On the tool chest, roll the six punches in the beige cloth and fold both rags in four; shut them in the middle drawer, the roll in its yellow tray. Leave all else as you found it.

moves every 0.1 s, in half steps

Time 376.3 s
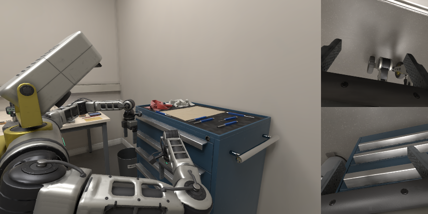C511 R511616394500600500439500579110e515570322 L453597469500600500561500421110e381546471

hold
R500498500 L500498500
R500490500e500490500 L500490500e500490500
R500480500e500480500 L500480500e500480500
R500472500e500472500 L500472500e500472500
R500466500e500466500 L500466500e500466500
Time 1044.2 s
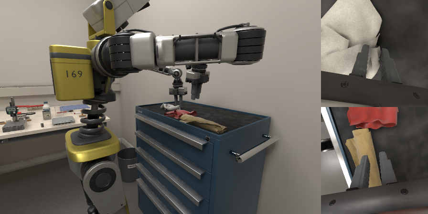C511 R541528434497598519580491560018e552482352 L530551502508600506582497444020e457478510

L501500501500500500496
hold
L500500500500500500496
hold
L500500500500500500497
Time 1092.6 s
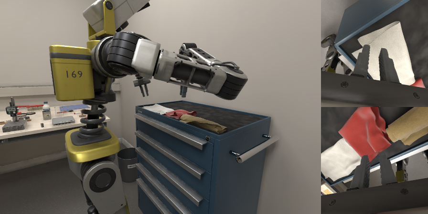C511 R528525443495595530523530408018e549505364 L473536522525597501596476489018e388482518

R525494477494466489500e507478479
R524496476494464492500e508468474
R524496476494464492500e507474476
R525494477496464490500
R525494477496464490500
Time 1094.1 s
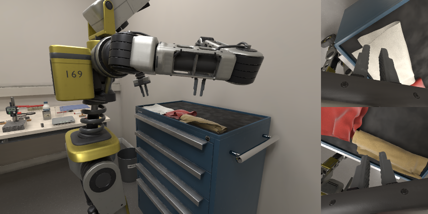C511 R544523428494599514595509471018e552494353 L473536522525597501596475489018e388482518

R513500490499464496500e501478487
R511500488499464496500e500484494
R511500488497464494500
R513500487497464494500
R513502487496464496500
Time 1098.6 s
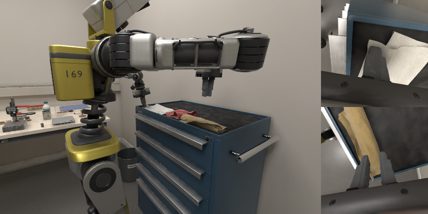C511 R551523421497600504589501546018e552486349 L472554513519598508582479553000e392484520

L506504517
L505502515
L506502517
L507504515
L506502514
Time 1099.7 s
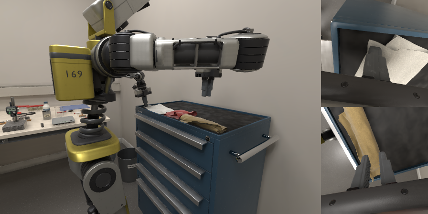C511 R550523422497600505589500546003e552486350 L474554518519598508582479553000e394484521

R439524558507492498500
R440524556507494498500
R440522556507494498500
R440522556508492497500
R440524556508492497500
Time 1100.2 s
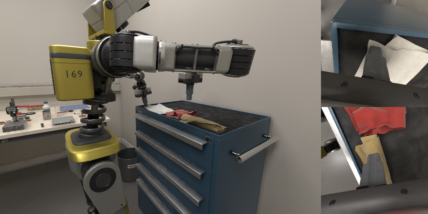C511 R533530438499599511585495552000e552490363 L474554518519598508582479553000e394484521

R440524556507494498500
R440522556507494498500
R442524555507494498500
R446526550507496498500
R451528548506498497500
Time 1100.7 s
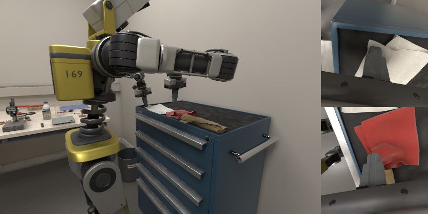C511 R517536453500598518582490556000e549494379 L474554518519598508582479553000e394484521

R454530547506498497500
R454532547506498497500
R453532546506498497500
R453530546506498497500
R453530546506498497500
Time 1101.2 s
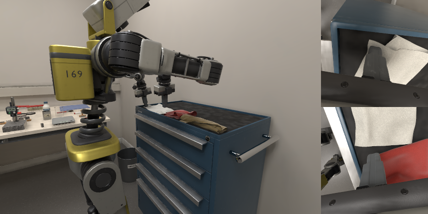C511 R504545465503598522581485557000e542498393 L474554518519598508582479553000e394484521

R457532545
R474534527503500500500
R492534509
R501526499
R501516499
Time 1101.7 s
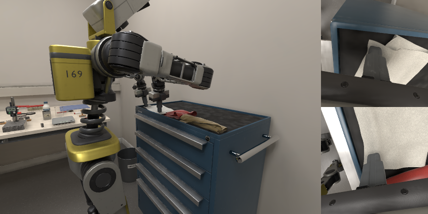C511 R498553471503597524580483557000e538502399 L474554518519598509582479553000e394484521

R500510500
R501508501
R507506507
R514506511
R519506512
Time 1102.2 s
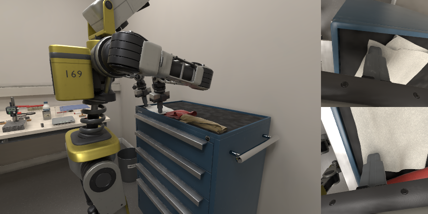C511 R500554472503597524580483557000e537502399 L474554518520598509582479553000e394484521

R520506514
R520506514
R519506512
R517506514
R519506515
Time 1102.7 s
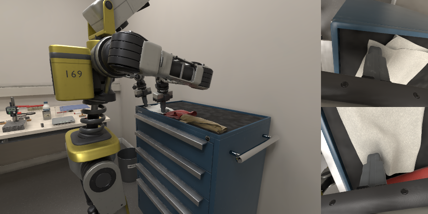C511 R504554476503597524580483557000e537502399 L474554518520598509582479553000e394484521

R520506514
R519506512
R513506507
R506506503
hold
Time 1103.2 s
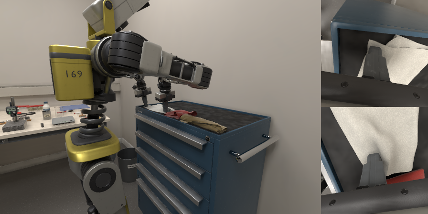C511 R507554478503597524580483557000e537502400 L474554518520598509582479553000e394484521

hold
R503496500497498503500 L501494501492496503500
R503488500493498507500 L504484501483494506500
R503480500493498510500 L507478501482494505500
R501476499493498510500 L507476498482494505500
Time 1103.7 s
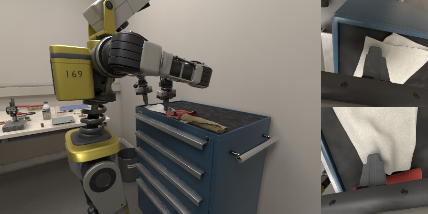C511 R508551478497598520580490559000e537501400 L475551518516599498580488559000e395483521

R501476499493498510500 L506476500480494506500
R500478500493498507500 L506478500482496505500
R500486500496498504500 L504486501489498503500
hold
hold
hold
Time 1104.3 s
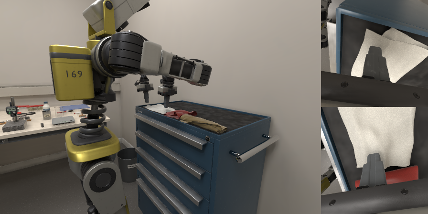C511 R508547478493598516580496560000e537499401 L476547518513598488579497561000e397482522

L500502500
hold
L500502500
L500504500
hold
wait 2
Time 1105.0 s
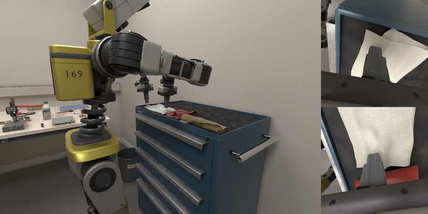C511 R508548478493598516580496560000e537499401 L476548518513598488579497561000e398482522

R494506494497500500530 L497504497501502501528
R490512490 L496510496
R487514487499500499500 L493514496503504500500
R488512489497500497500 L493514496504506501500e500498500
R487512490496500499500 L493512496e506494500
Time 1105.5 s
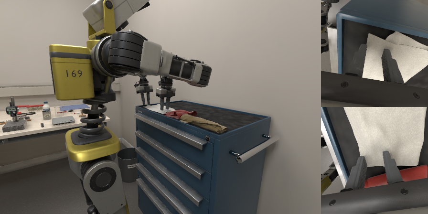C511 R505550475494599514580497560030e536500401 L474551517512599490581496558028e397482522

R487512490496500499500 L494512497503504503500
R487514487 L494512497504504501500
R488512489499500499500 L494512494503504500500
R496512493499500499500 L496512496
R499510499 L500510500
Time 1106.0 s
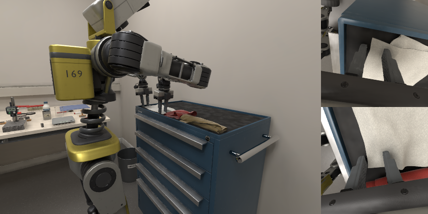C511 R503554473495599512580497560030e536501401 L473554516511599492583496556028e397482521

R499510501 L501510501
R500508500 L500508500
R499506499 L500506500
hold
hold
hold
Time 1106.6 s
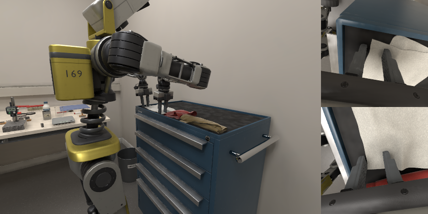C511 R502555473495599512580497561030e536502401 L473555516511599492582495556028e398482522

R503506500500500500497 L500504500500502503497
R504506501 L501504501
R506506503500500500497 L503506503499500501497
L503506503
R503506503499500499497 L503506503500500500497
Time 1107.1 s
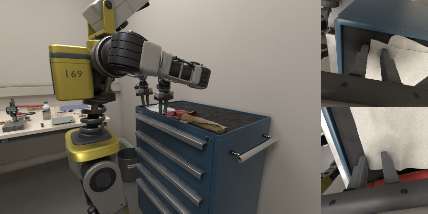C511 R503555473495599512579497561024e536502401 L474555516510599492583496556022e398482522

R504506504 L503506503
R506506503500500500497 L503506503499500501497
R506504503
R506504503500500500497 L503506503499500501497
R506506503 L503506503
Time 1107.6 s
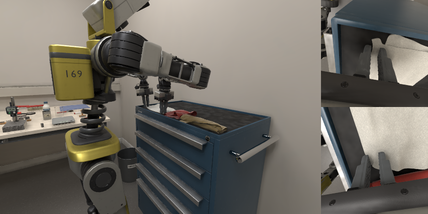C511 R504555474495599512579497561016e536502401 L475555517511599492583495556013e399482522

R506506503500502500497 L503506503499500501497
R506506503 L503506503
R506506503497500500497 L503506503500500500497
R506506503
R504506501500500500497 L501506501499500501497
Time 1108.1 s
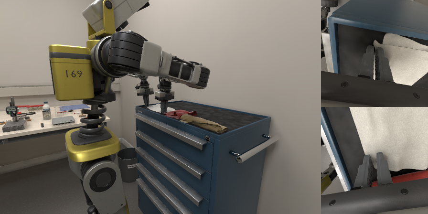C511 R504555474495599511580498561010e535501402 L475555517511599492583495556005e400482522

hold
R503506500500500500497
hold
hold
L500506500500500500505
hold
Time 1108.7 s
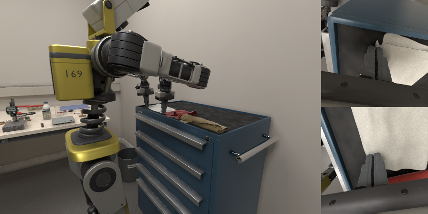C511 R505555475495599512579497561002e536502402 L476555517511599492583496556002e400482522

R501506499499500499505
hold
hold
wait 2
R503502500499502501500 L499502501499498501500
R504496501500504500500 L499498501
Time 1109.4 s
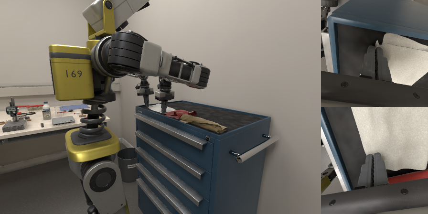C511 R505555475495599512580497560002e535501402 L476555517511599492583496556002e400482522

R504494501501504501500 L501494501497496500500
R503490500 L501492501
R501490501501504501500 L501490501
R503488503 L501488501500498500500
R507480504501502499500 L506480506
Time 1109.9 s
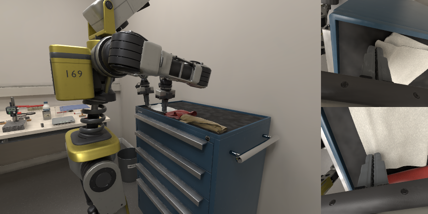C511 R505552475494599513582497558002e536501401 L476552518511599491581496558002e400481522

R510472507 L509472508499498501500
R513468510 L513468510
R513468510 L513468510500500500500
R513466510 L513468510
R513466510 L513466510
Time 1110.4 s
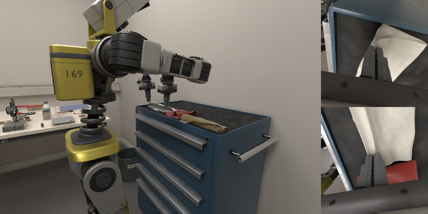C511 R509544477495599514582496557002e536496402 L479544520511599491581497559002e402479522

R511466508 L513466510
R511466508 L513468510
R514462511 L513462510
R516458512 L514456511501500499500
R514456511501500499500 L513456513e510480498
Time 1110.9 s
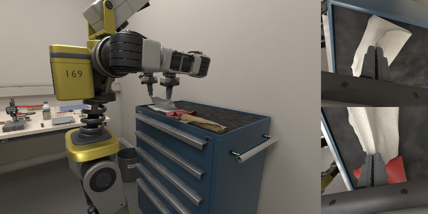C511 R512533480495599513582496558002e535490404 L483534523511599491581496559002e405477522

R516454512 L514454511501500499500
R516454512 L514454511
R516454512501500499500 L514456511501500499500
R514454511 L514456511
R514454511500500497500 L514454511501498499500
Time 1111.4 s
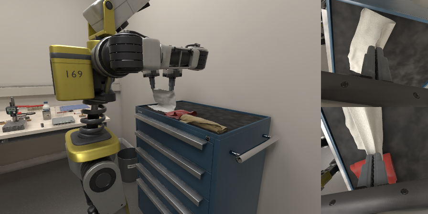C511 R516521483496599515582495558002e534483406 L486521526512599492581495559002e408472522

R516454512 L514454511
R516456512501502499500 L514454511501500499500
R513452510503502497500 L512452511501500499500
R510448507 L509448508501500499500
R509448506 L507448504501500499500
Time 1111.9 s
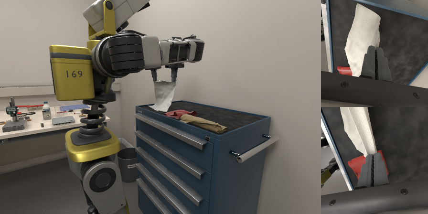C511 R520508486498599516582493557002e530474409 L490508529514599493580493559002e412467521

R509448506501500499500 L507448504501500499500e510474493
R509448506 L507448507501500499500
R509448506501500499500 L507448507501500499500
R507448507 L507448507
R507448507500500497500 L507448507501500499500
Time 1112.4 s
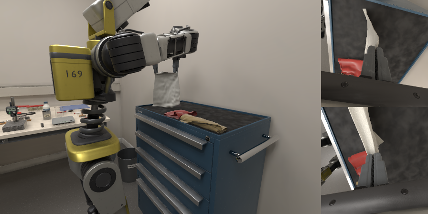C511 R522494488499599517582491557002e525466412 L492494530515599494580492559002e416461519

R509448506501500496500 L507448504
R509450506 L507452504501498499500
R504470504 L504470504
R501490501 L501490501501500499500
hold
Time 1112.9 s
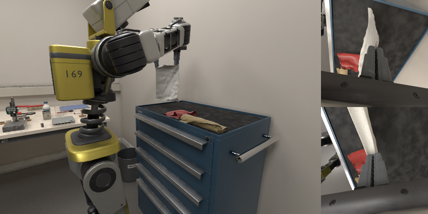C511 R523484489500599517582490557002e518459414 L493484531516598494580490559002e419458518

L500500500
hold
hold
hold
L500498503
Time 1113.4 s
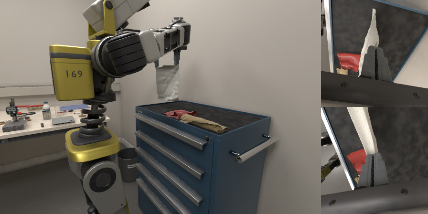C511 R524484489501599517582490557002e518459414 L493484531517598495580490559002e419458518

hold
L500500500
hold
hold
hold
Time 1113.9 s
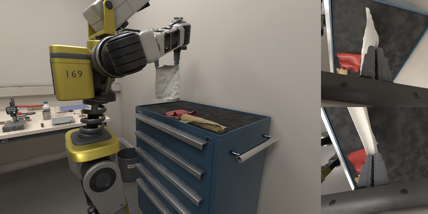C511 R524484489500599517582490557002e518459414 L493484531517598495580490559002e419458518

hold
hold
hold
hold
hold
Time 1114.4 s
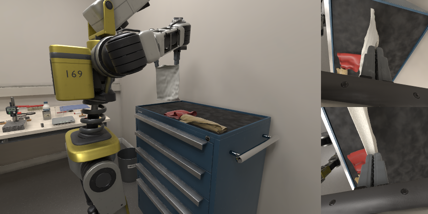C511 R524484489500599517582490557002e518459414 L493484531517598495580490559002e419458518

hold
hold
hold
hold
hold
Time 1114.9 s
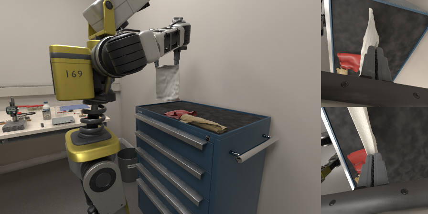C511 R524484489500599517582490557002e518459414 L493484531517598495580490559002e419458518

hold
hold
hold
hold
hold
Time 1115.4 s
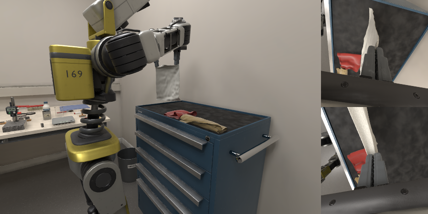C511 R524484489500599517582490557002e518459414 L493484531517598495580490559002e419458518

hold
hold
R517506511506502494500 L517506511504498493500
R534514522511504488500 L533514523508498489500
R542518529511504486500 L542518529511498486500
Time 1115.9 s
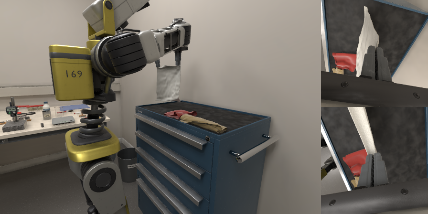C511 R527485491505598521582484555002e519460414 L496485534521598497579485559002e420458518

R542516529511502486500 L542516529510496484500
R539514529512502484500 L539514529511496483500
R540514528512504484500 L539514529511498483500e501506501
R540516528511504486500 L540516528510498484500e503504500
R537514525511502486500 L536516526508498486500
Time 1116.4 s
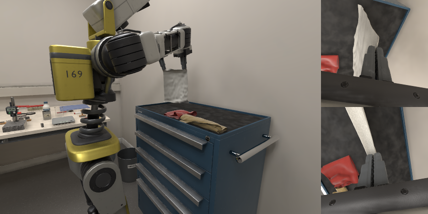C511 R538490499518593531580468550002e519463415 L508490541535593507574468559002e422460519

R524516515508502491500 L522516518507498490500
R510516507504500496500 L510516507
R503516503503500497500 L503516503503498497500
R500516500 L500516500
R493516493499500501500 L491514494499500501500
